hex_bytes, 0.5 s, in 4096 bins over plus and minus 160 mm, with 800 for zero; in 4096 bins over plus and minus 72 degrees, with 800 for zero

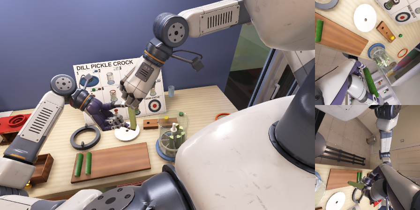R -70 316 403, -32 88 35, -46 18 -87, 8, tips 15 30 125, 16 63 126, 7 44 74, -10 41 66, -21 39 59. L -99 388 416, 99 0 -17, 0 -100 0, 65, tips 15 7 124, 15 -102 125, 6 -45 63, -10 -43 56, -22 -42 51. Base. Camera 621, -1 63 78, 100 2 0

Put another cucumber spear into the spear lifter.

7F681E8E67EF8067F7DE08017D88007FA8138008008008008008008008008008008028017FA800800800797800800800800800800800800800800800800800800800800800800
